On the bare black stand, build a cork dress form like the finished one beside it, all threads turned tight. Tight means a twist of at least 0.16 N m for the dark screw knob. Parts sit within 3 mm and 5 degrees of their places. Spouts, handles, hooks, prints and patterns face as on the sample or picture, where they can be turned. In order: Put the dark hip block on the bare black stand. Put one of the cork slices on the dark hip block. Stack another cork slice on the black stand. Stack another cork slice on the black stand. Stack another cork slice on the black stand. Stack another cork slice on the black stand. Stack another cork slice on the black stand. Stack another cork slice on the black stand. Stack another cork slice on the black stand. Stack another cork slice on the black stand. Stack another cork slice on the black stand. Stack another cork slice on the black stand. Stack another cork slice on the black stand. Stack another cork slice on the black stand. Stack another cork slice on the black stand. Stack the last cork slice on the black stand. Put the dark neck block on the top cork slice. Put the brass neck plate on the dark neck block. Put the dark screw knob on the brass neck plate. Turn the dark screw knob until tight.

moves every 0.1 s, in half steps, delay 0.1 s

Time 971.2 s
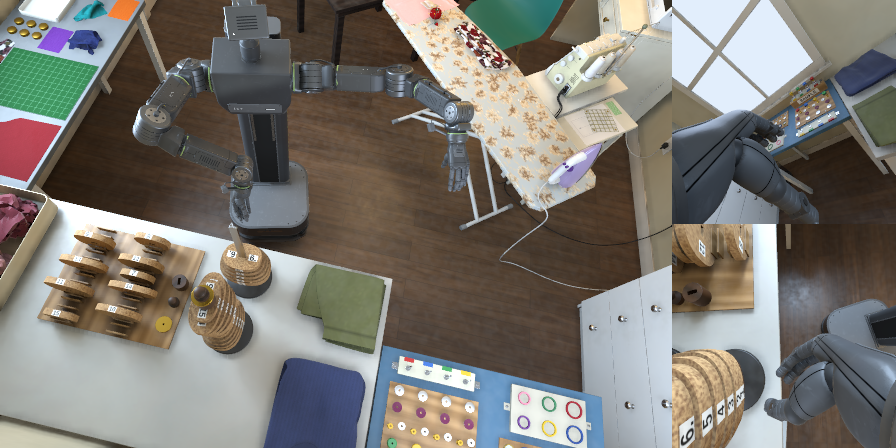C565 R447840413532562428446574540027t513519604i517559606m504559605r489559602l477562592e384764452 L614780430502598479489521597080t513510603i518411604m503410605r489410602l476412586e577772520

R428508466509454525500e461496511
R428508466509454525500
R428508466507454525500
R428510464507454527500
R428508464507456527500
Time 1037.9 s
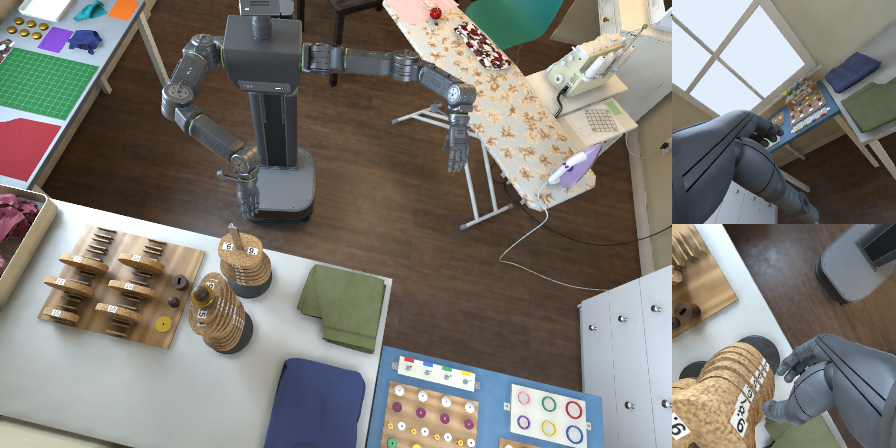C565 R453820407507550413491587549032t513517605i517561606m504561606r490561602l477563592e397770480 L618783450501598478495522597080t513510603i518411604m503410605r489410602l476412586e585775541

L590530585492496500500
L595522584491496498500
L593510576493496498500
L586502566493496498500
L567496548
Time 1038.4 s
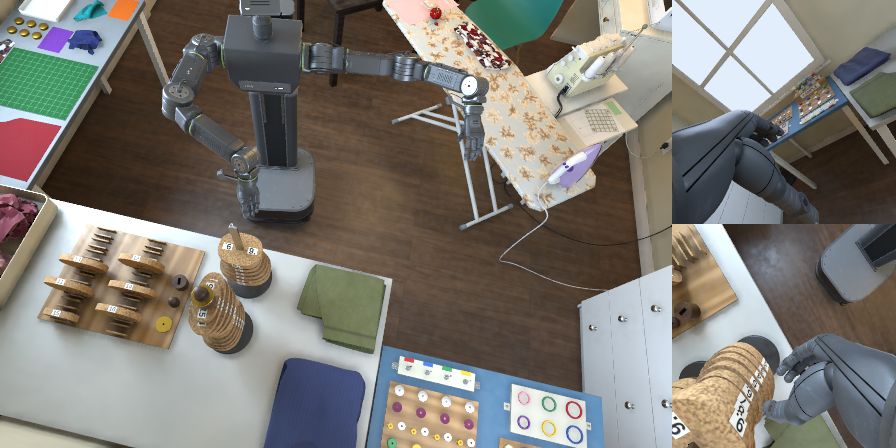C565 R453820407507550413491587549032t513517605i517561606m504561606r490561602l477563592e397770480 L636788465501596472493528596080t513510603i518411604m503410605r489410602l476412586e587781547

L546494533
L524494518498498499500
hold
hold
hold
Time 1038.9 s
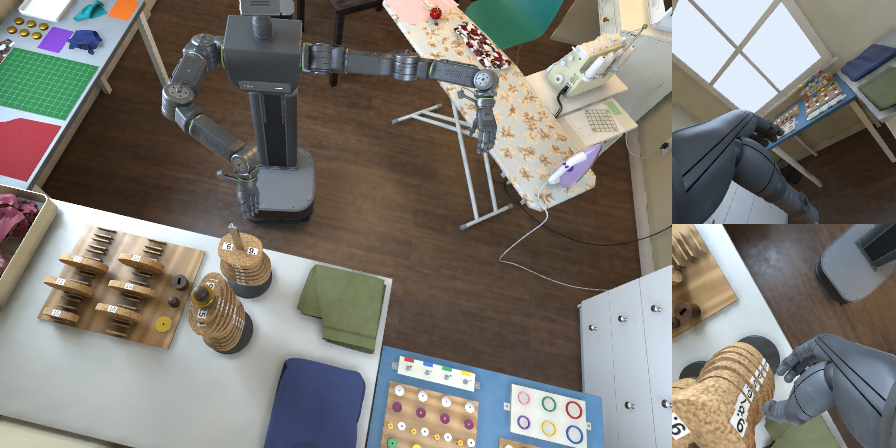C565 R453820407507550413491587549032t513517605i517561606m504561606r490561602l477563592e397770480 L646788471502595470492530595080t513510603i518411604m503410605r489410602l476412586e586777543

L497498503
L497498503
hold
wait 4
L493498504
hold
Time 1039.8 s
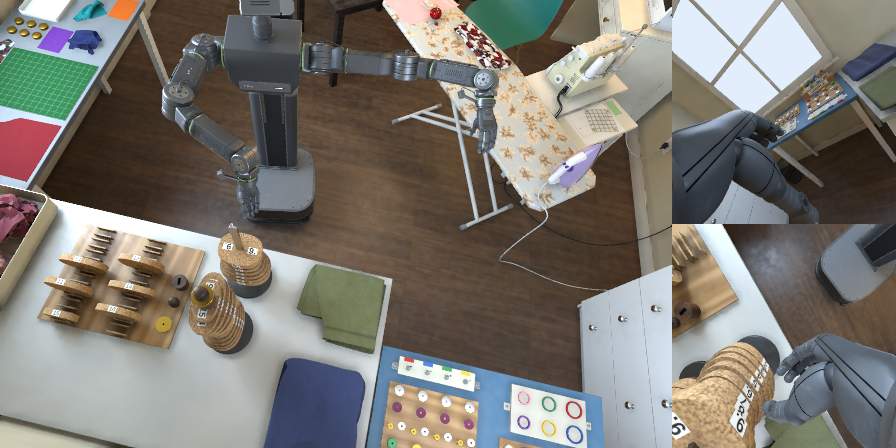C565 R453820407507550413491587549032t513517605i517561606m504561606r490561602l477563592e397770480 L647788471502595470492531595080t513510603i518411604m503410605r489410602l476412586e586777543

hold
hold
hold
B501499500
B504494499
B509488498
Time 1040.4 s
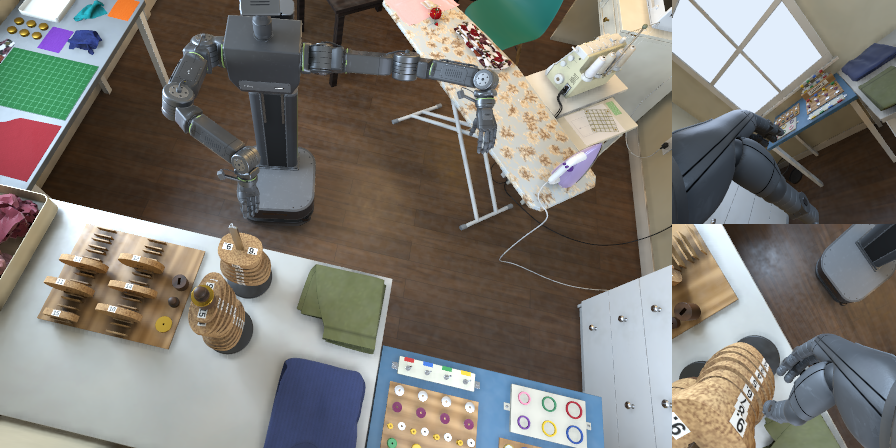C565 R453820407507550413491587549032t513517605i517561606m504561606r490561602l477563592e397770480 L646788472502595470492531595080t513510603i518411604m503410605r489410602l476412586e586777543

B514481498
B519475497
R494500500 B523469496
B527464495
L495498505 B531458494
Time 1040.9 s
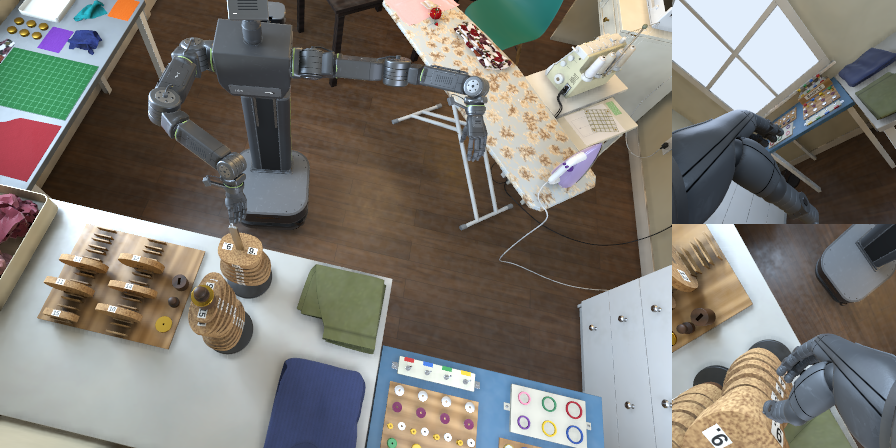C565 R441820400506550413492587549032t513517605i517561606m504561606r490561602l477563592e385770473 L635788462502595470493531595080t513510603i518411604m503410605r489410602l476412586e575777534

B535454494
B537450493
B539447493
B541444492
B543442493
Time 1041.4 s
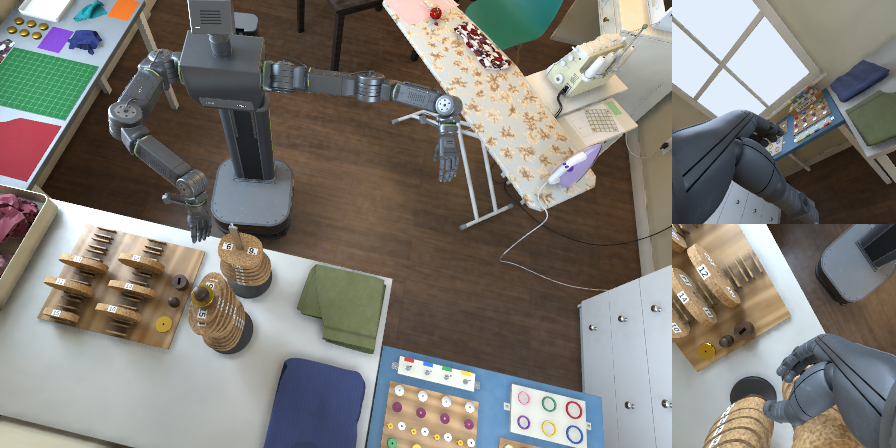C565 R412820382504550413493587549032t513517605i517561606m504561606r490561602l477563592e358770456 L607788440501595470495530595080t513510603i518411604m503410605r489410602l476412586e549777514

B544441492
B544441492
B544441492
B543442492
B542444493
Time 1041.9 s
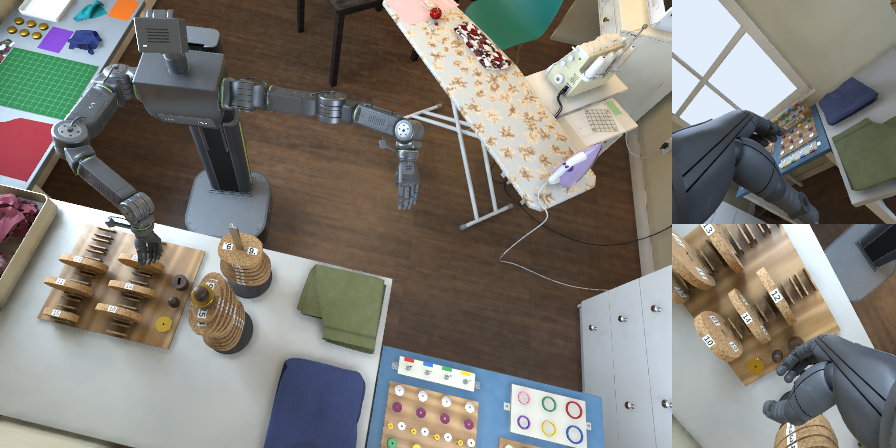C565 R372820358502550413494587549032t513517605i517561606m504561606r490561602l477563592e317770433 L569788410500595470498530595080t513510603i518411604m503410605r489410602l476412586e510777483

B540447493
B538449493
B534453493
B531458494
B528463495
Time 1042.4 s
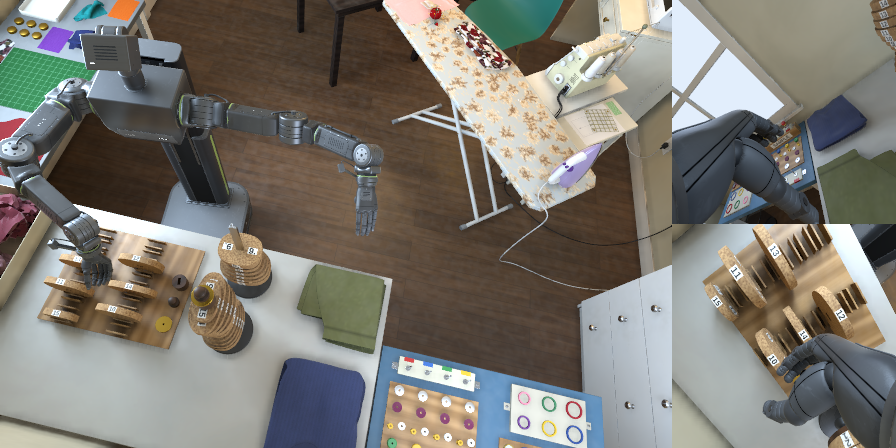C565 R342820342500550413495587550032t513517605i517561606m504561606r490561602l477563592e293770420 L540788389500595470500530595080t513510603i518411604m503410605r489410602l476412586e486777466

L500498506500500500500 B524468496
B519474497
L499498504 B515480498
B510487498
B505493499
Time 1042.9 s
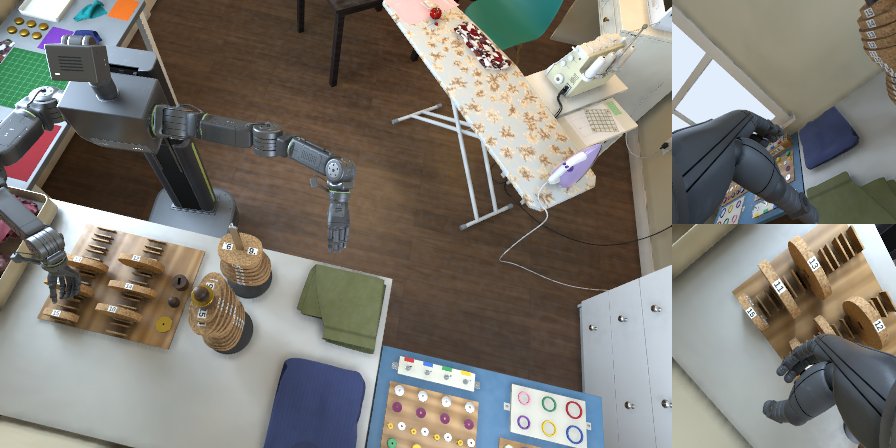C565 R322820332498550413496587550032t513517605i517561606m504561606r490561602l477563592e273770410 L521788376500595470501530595080t513510603i518411604m503410605r489410602l476412586e468777453

hold
hold
hold
hold
hold
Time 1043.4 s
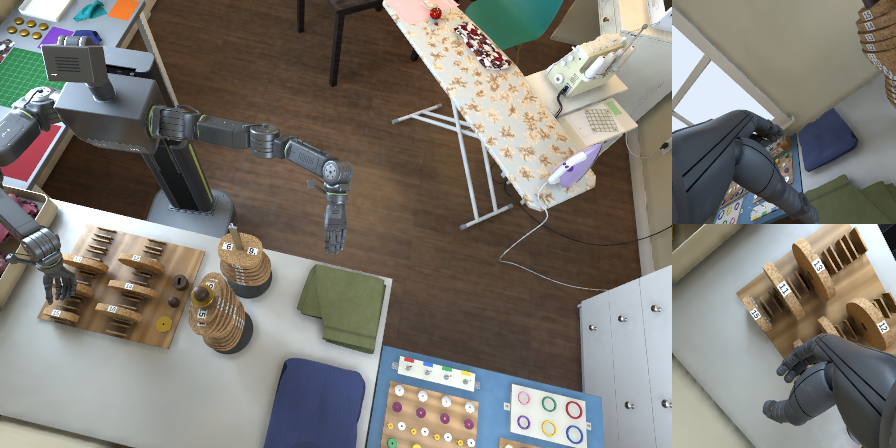C565 R322820332498549413496587549032t513517605i517561606m504561606r490561602l477563592e273770409 L520788376499595470501530595080t513510603i518411604m503410605r489410602l476412586e467777453

hold
hold
hold
R499500504501496502500t500502500i500498500m500499500r500498500l500498500
R501502502501492504500t500507499i500495499m500498499
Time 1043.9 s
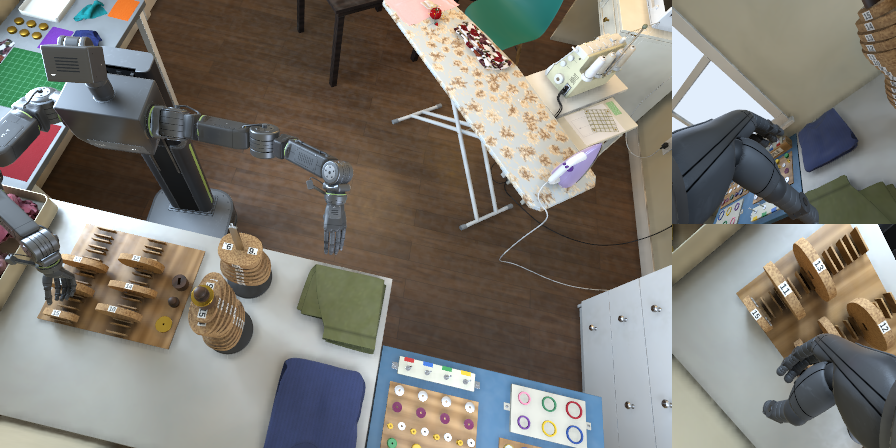C565 R321820332498550413496587550032t513517605i517561606m504561606r490561602l477563592e273770409 L520788375499595470502530595080t513510603i518411604m503410605r489410602l476412586e467777453

R501506502501484510500t500502500i500498500m500498500r500499500l500499500
R505510503502474514500m500499500l500499500
R507512504501466520500
R510514506502460524500
R510516506503456526500
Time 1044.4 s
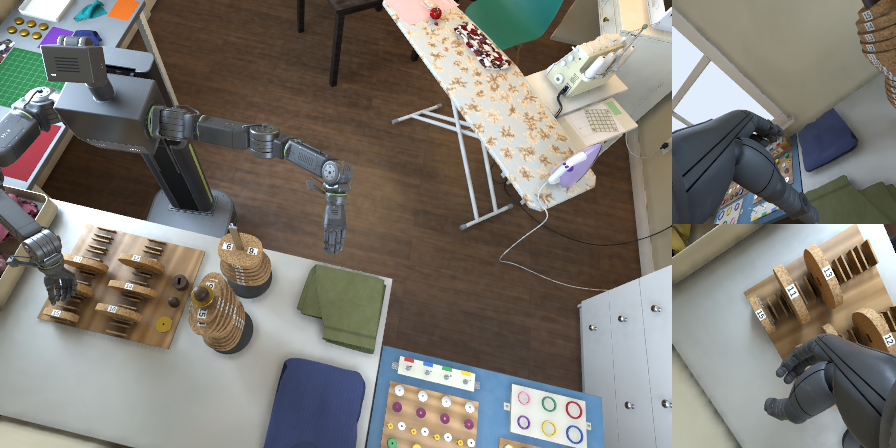C565 R322822332505550414484586549027t513520605i517559606m504559605r490560602l477561592e273770409 L520788375499595470501530595080t513510603i518411604m503410605r489410602l476412586e467777453

R509516504503454526500
R509516504503454526500
R511516503503454526500
R511516503503456526500
R511516503505456526500
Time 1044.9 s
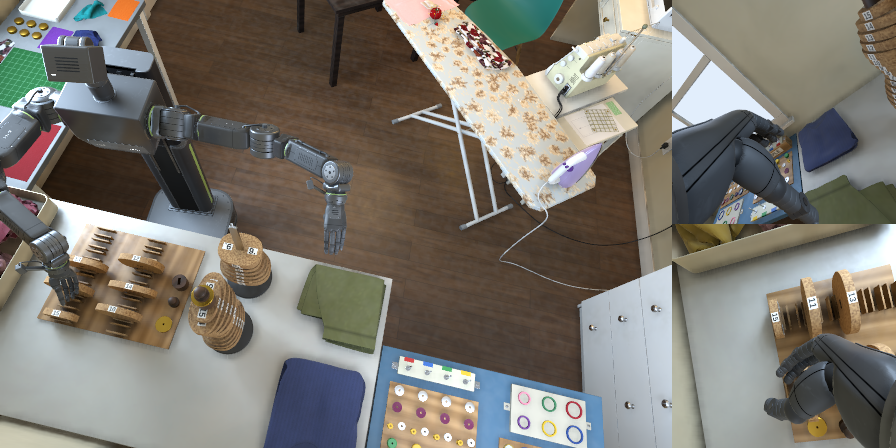C565 R325825332522555419455579541027t513520605i517559606m504559605r490560602l477561592e275771409 L520788375499595470501530595080t513510603i518411604m503410605r489410602l476412586e467777453

R511516503503454526500
R511516501503454526500
R511516501503454526500
R511516501504454528500
R513514503504454528500
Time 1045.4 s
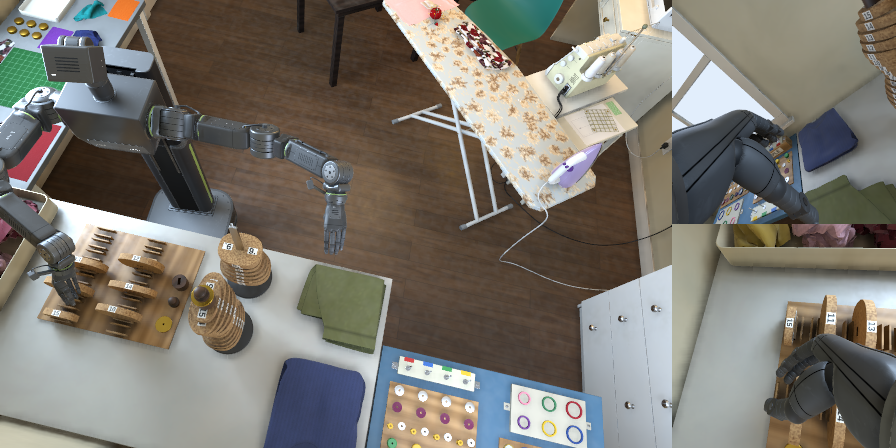C565 R328829332535562430431568525027t513520605i517559606m504559605r490560602l477561592e277772408 L520788375499595470501530595080t513510603i518411604m503410605r489410602l476412586e467777453

R513514503503454526500
R513514503503456526500
R511516503503456526500
R513516503503456526500
R513516503503454526500
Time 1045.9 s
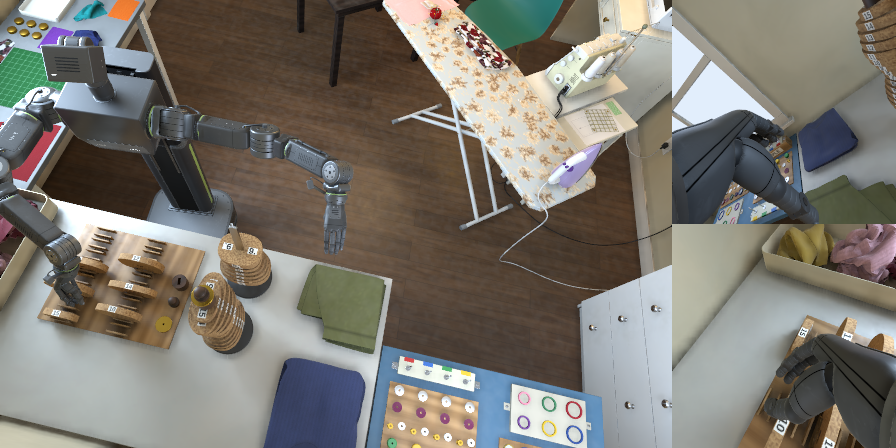C565 R331832333543571444415553501027t513520605i517559606m504559605r490560602l477561592e280773408 L520788375499595470501530595080t513510603i518411604m503410605r489410602l476412586e467777453

R515516500503454526500
R513516501503454526500
R513514501503456526500
R513514503503456526500
R515514502503454526500
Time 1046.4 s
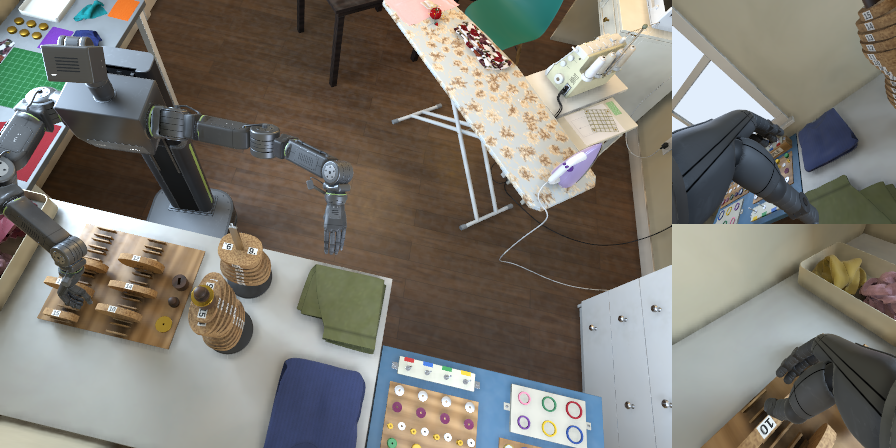C565 R335836333544580460411537474027t513520605i517559606m504559605r490560602l477561592e283774407 L520788375499595470501530595080t513510603i518411604m503410605r489410602l476412586e467777453

R515516502504454528500
R515516502504454528500
R515516502503456526500
R515514502503456526500
R515516502503454526500
